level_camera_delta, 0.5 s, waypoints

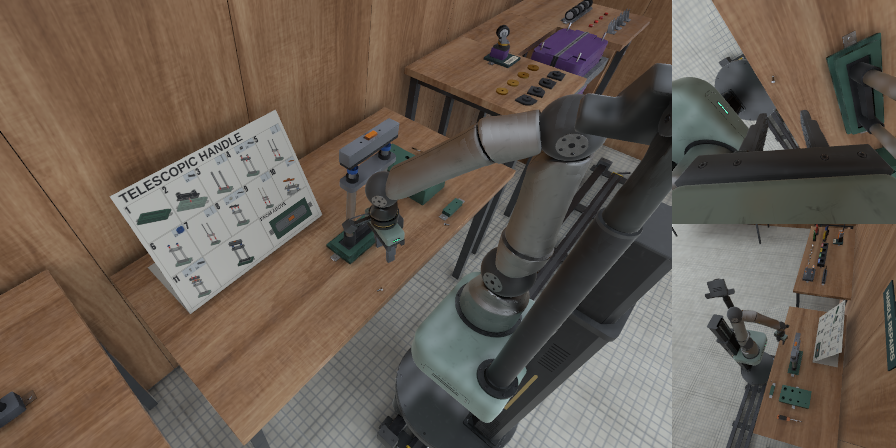R 128 805 641, 11 99 5, -43 1 90, 44. Base. Camera 1633, 0 74 67, 100 0 0

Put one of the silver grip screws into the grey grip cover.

R506606477501510499500 B500500500
